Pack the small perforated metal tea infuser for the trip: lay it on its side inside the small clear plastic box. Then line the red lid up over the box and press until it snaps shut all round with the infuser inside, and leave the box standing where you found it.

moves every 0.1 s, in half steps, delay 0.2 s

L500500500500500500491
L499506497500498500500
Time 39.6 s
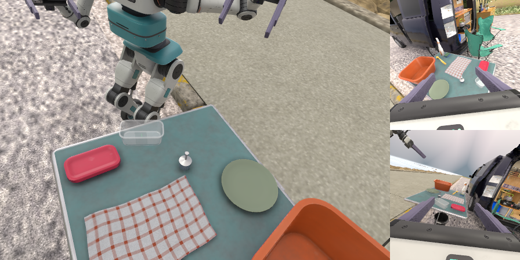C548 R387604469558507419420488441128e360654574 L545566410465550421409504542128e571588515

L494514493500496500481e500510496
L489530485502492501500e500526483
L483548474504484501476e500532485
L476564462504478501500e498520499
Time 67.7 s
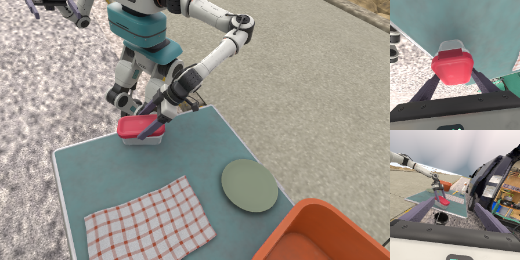C548 R387604469558507419420488441128e361654574 L473660389442581493513500401097e556586453

L504504501499500508500
L504506500498500510500
L503506499498500510500
L502506501499500508500
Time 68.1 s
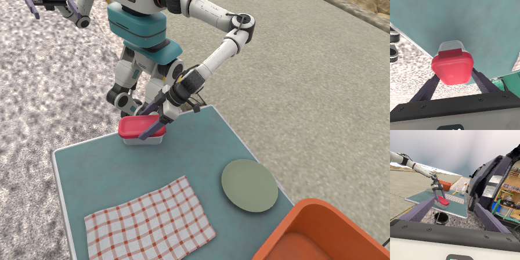C548 R387604469558507419420488441128e361654574 L474660390438578492513500401097e556586454

L502504501499500508500
hold
L500502500
hold
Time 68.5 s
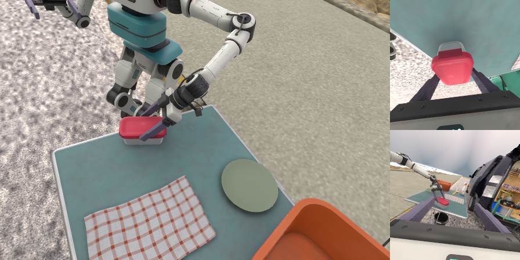C548 R387604469558507419420488441128e361654574 L474662390433574492513500401097e557586455

hold
L500506500
L500512500
L500518500
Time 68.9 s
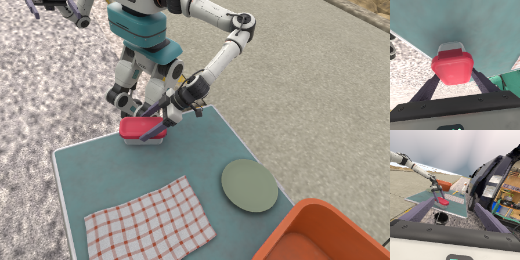C548 R387604469558507419420488441128e361654574 L474662390433574492513500401097e557586455

L502526501
L502530501
L503532503
hold
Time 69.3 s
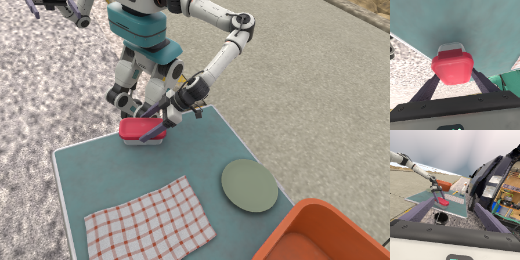C548 R387604469558507419420488441128e361654574 L474663389432573491513500401097e556586454

hold
L505520504
L505512504
L505506504
L503500503501500496521
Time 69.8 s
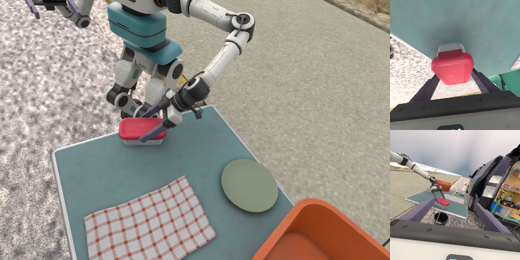C548 R387605469558507419420488441128e361654574 L474663389432572491513500401097e557586454

hold
hold
hold
hold
